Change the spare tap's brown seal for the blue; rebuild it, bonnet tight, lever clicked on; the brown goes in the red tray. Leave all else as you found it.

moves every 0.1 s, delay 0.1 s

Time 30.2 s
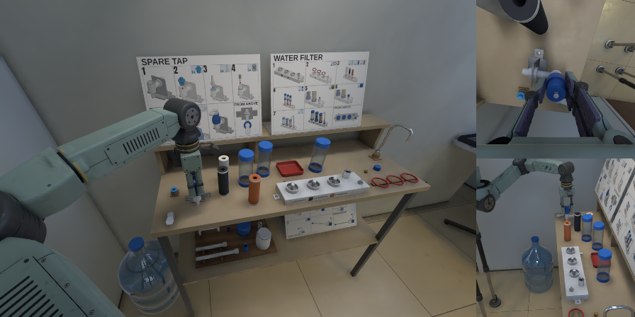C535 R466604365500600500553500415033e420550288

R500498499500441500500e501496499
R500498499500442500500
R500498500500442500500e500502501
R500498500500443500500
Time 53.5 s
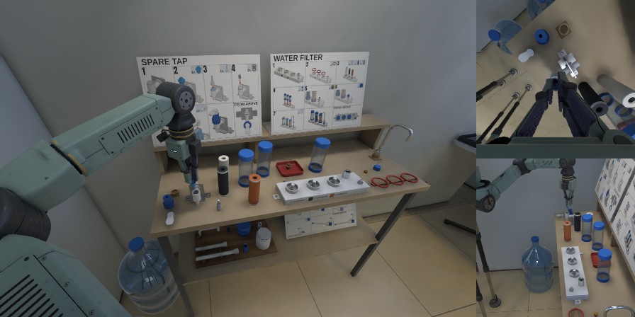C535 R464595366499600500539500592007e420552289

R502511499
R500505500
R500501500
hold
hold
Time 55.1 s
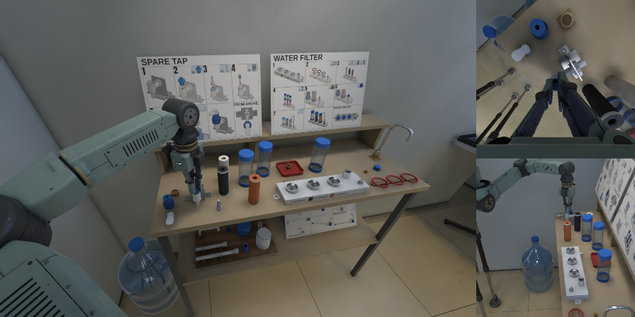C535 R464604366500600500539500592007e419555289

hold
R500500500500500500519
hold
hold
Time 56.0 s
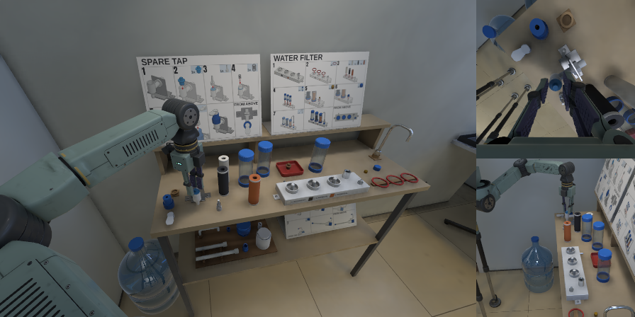C535 R464604366500600500539500592026e419555289

R504481500505510501500
R511478498509517504500
R518481497512522506500
R524488496514526507500
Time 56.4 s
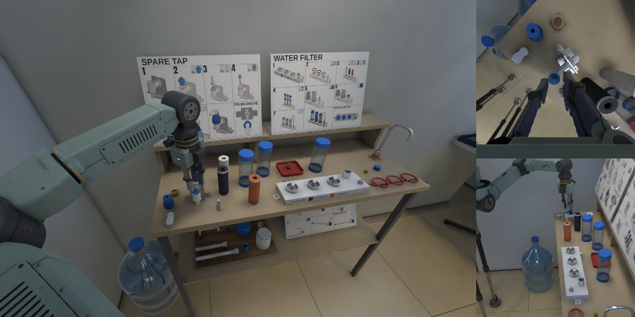C535 R467597365497599510555494583026e418552286

R527494495514528509500
R528502495514529511500
R527509496513528513500
R522519497513527514500e496509499
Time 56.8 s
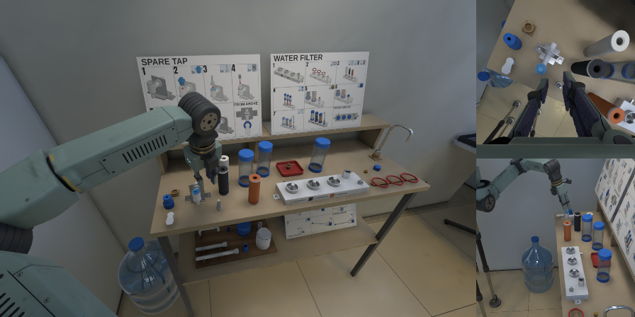C535 R477595364492595529581489558026e418551284

R515526498511524513500
R508526498508516509500
R503520499504509505500
R501511500
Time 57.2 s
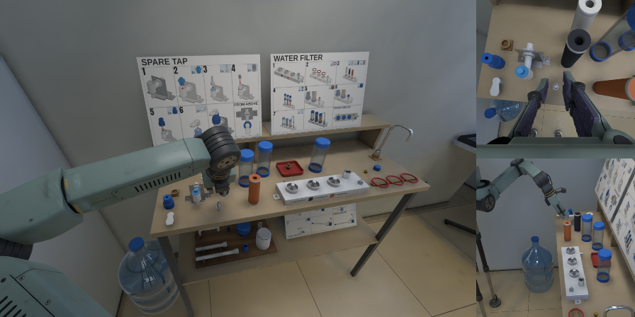C535 R484604363488588547596499527026e416555283

R500506500500501501500
hold
hold
hold
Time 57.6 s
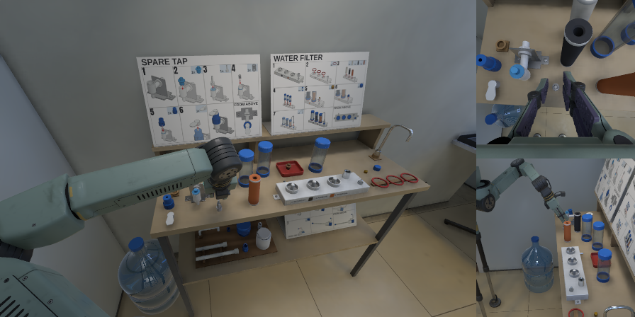C535 R484607363488587548597500524026e416556283

hold
hold
R500508500
R500516500
R500519500
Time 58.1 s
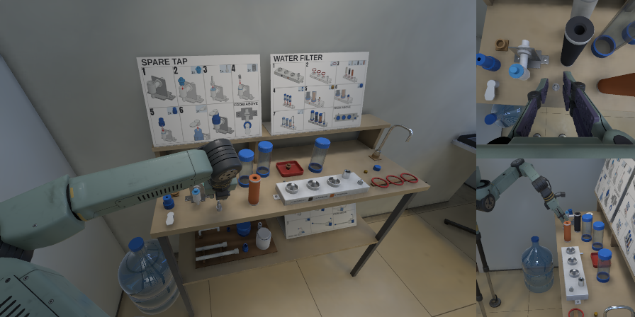C535 R484610363488587548597500524026e416556284

R500514500
R500507500
hold
hold
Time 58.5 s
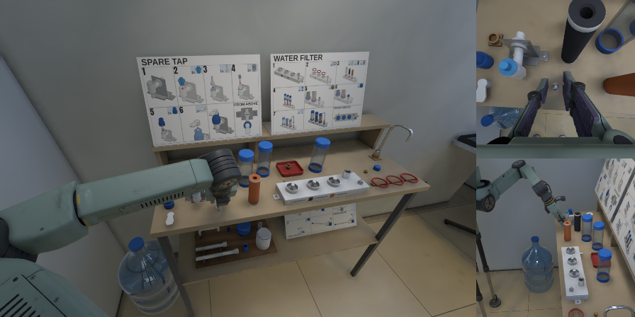C535 R484614363488587548597500524026e415559284

R500500500500500500474
hold
hold
hold
hold
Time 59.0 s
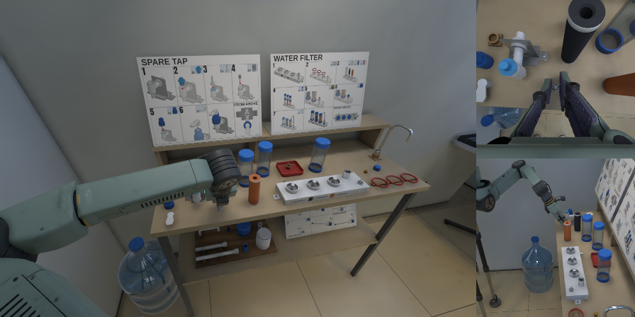C535 R484614363488587548597500524009e415559284

hold
hold
hold
hold
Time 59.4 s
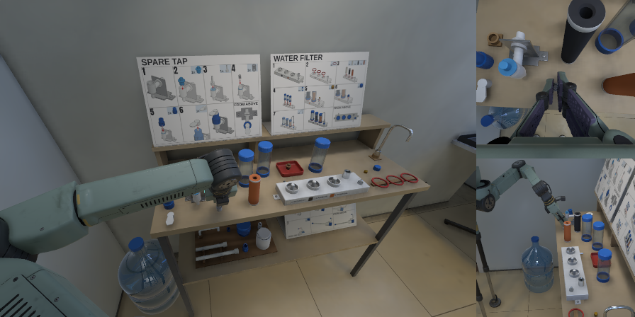C535 R484614363488587548597500524006e415559284

hold
R499488500
R497475500
R488462502
R478456503
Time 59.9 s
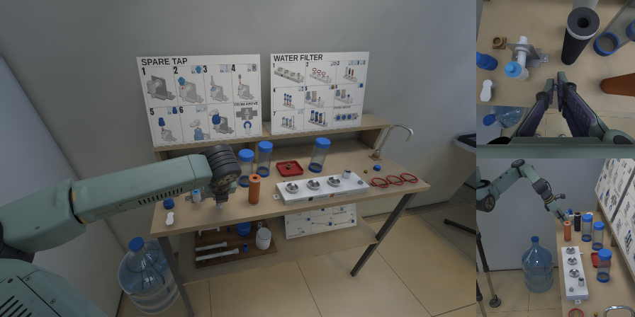C535 R483610363488587548597500524006e415557283

R469455504
R467461504
R470473504
R477486503501500500500
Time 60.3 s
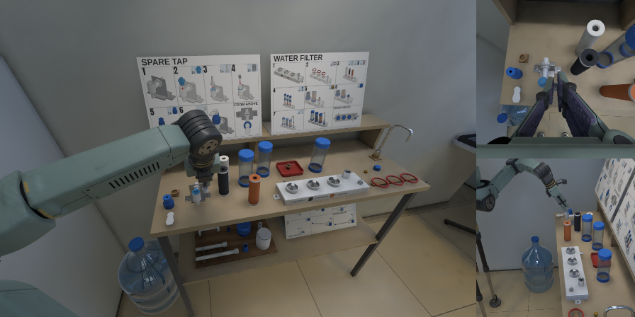C535 R472592364488587548597500524006e413553274

R486499502
R494508501
R499509500
R500505500
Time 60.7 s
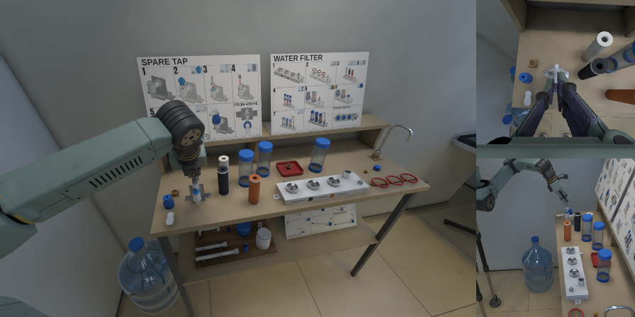C535 R466590365488586549597500524006e412554271

hold
hold
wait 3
R500501500
R500503500
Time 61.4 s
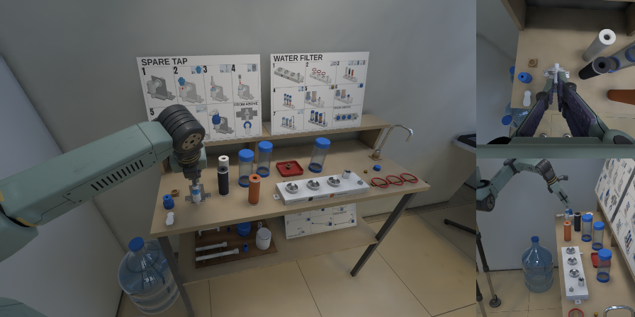C535 R466591365488586549597500524006e412554271

R500506500
R500508500
R500508500
R500507499
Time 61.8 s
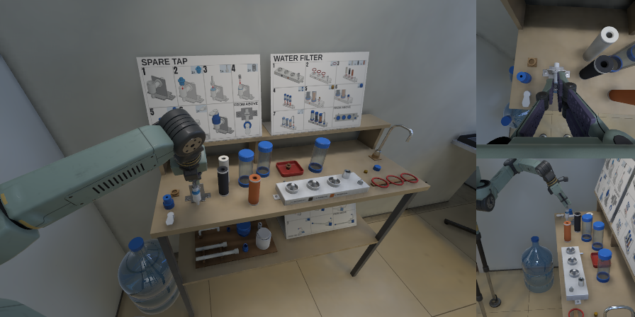C535 R466594365488586549597500524006e411556271

R500505500
R500502500
hold
hold
R499501500500500500520
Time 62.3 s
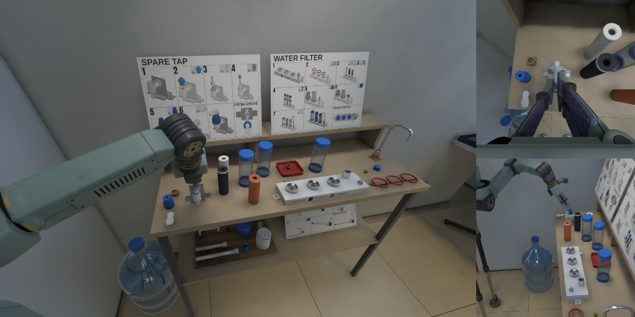C535 R466595365488586549597500524006e411556271

hold
hold
hold
hold
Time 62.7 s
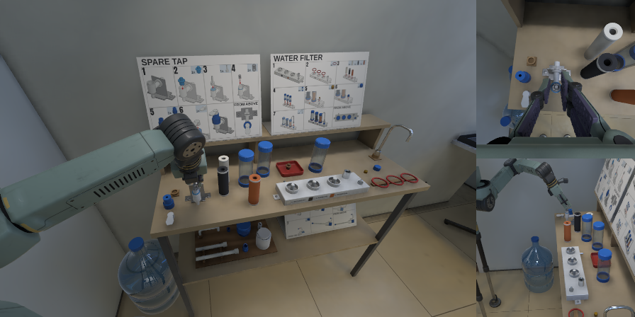C535 R465595365488586549597500524023e411556270

hold
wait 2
R499488500497499499522
R496477500495499498500
R488475501493498497500
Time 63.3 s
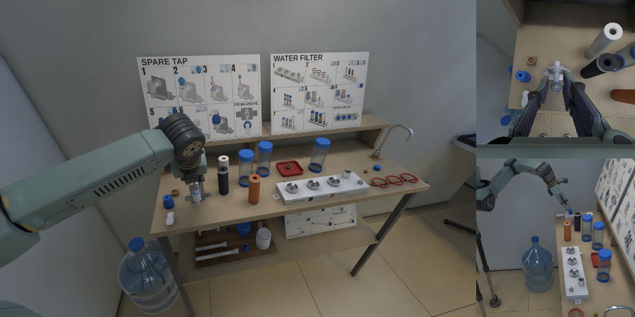C535 R465594365488587548597500525026e411555271

R479485502491498496500
R469498504487496495500
R463511504485496495500
R462520504483495495500
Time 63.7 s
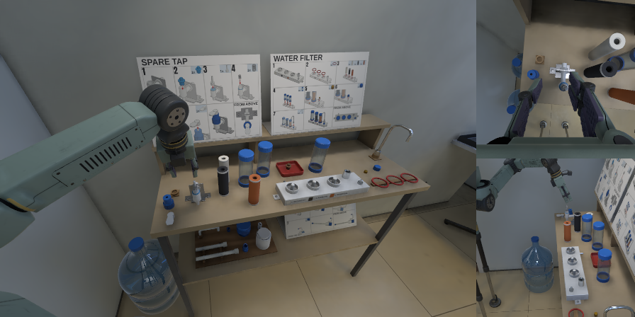C535 R457587366492593535596498528048e413553272

R464527503482495495500
R471535503483495495500
R478541502485495496500
R487537501489496497500
